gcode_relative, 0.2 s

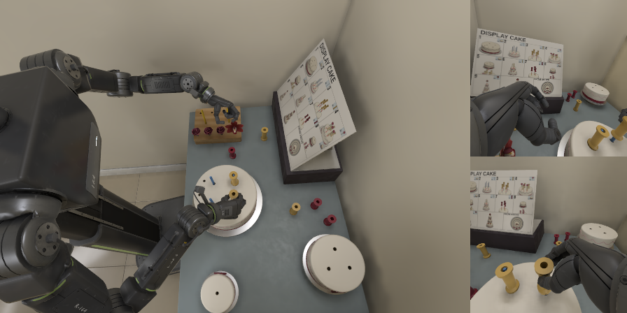R 444 -94 192, 20 60 -78, 94 -34 -2, 15, tips 12 24 104, 20 51 106, 6 51 105, -8 34 49, -17 31 47. L 486 161 261, 0 -78 -62, -100 5 -5, 14, tips 14 -21 90, 14 -58 92, 6 -37 62, -8 -34 55, -18 -33 50. Base. Camera 446 -340 953, 4 46 -89, 97 -23 -7

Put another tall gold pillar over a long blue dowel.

T1 G91 G1 X0.4 Y-0.9 Z-17.5 A0.0 B0.0 C0.0 S0.5
T2 G91 G1 X0.0 Y0.0 Z0.0 A0.0 B0.0 C0.0 S14.1
